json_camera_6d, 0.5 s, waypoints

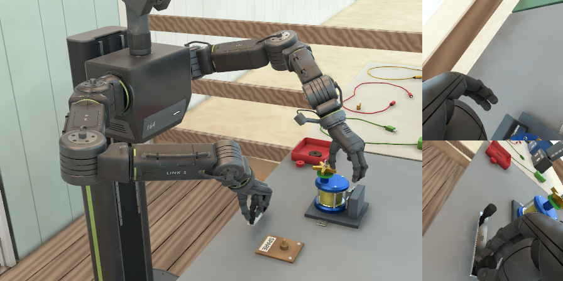R 94 171 1250, 3 92 40, 68 -31 66, 10, tips 12 27 104, 20 49 105, 5 50 105, -9 36 47, -18 35 42. L 319 77 1275, 3 91 40, -65 -29 70, 58, tips 7 -1 104, 20 -73 106, 6 -72 106, -8 -34 55, -18 -33 50. Base. Camera 720, -3 -92 -40
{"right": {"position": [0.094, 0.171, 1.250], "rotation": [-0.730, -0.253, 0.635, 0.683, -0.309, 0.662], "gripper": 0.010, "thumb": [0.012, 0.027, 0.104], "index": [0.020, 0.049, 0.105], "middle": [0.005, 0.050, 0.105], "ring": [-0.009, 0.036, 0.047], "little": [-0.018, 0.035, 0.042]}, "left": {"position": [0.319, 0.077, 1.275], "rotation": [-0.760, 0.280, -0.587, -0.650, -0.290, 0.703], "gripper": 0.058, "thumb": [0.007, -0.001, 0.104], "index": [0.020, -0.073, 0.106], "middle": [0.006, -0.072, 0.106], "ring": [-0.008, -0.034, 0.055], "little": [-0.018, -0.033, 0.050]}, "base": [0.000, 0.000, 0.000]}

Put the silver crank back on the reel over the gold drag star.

{"right": {"position": [0.093, 0.171, 1.249], "rotation": [-0.730, -0.252, 0.635, 0.682, -0.311, 0.661], "gripper": 0.000, "thumb": [0.013, 0.038, 0.101], "index": [0.019, 0.043, 0.103], "middle": [0.005, 0.043, 0.102], "ring": [-0.009, 0.036, 0.046], "little": [-0.018, 0.035, 0.042]}, "left": {"position": [0.286, 0.066, 1.300], "rotation": [-0.759, 0.282, -0.587, -0.651, -0.284, 0.704], "gripper": 0.053, "thumb": [0.015, -0.007, 0.104], "index": [0.020, -0.073, 0.106], "middle": [0.006, -0.072, 0.106], "ring": [-0.008, -0.034, 0.055], "little": [-0.018, -0.033, 0.050]}, "base": [0.000, 0.000, -0.001]}
